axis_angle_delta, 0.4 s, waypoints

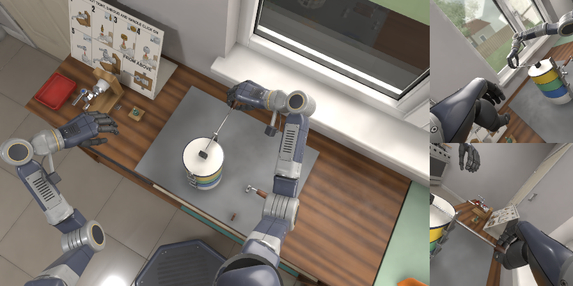R 597 -309 242, 22 31 -93, 58 72 38, 12, tips 16 35 124, 21 62 125, 4 62 125, -12 57 122, -28 58 109. L 531 84 306, 17 -42 -89, -35 82 -45, 29, tips 15 -25 124, 21 -69 126, 4 -69 125, -12 -70 121, -27 -71 109. Base. Camera 155 -157 1175, 33 -7 -94, -17 -99 1

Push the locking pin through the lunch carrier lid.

right position: -4.3 3.5 0.0; rotation: 0.08 0.54 -0.84 0.1; gripper: 0.0; thumb: 0.1 1.8 -0.6; index: -0.1 -1.2 -0.4; middle: 0.1 -0.6 -0.2; little: 0.0 0.0 0.0
left position: 0.0 0.0 0.0; gripper: 2.9; thumb: 0.0 0.0 0.0; middle: 0.0 0.0 0.0; ring: 0.0 0.0 0.0; little: 0.0 0.0 0.0
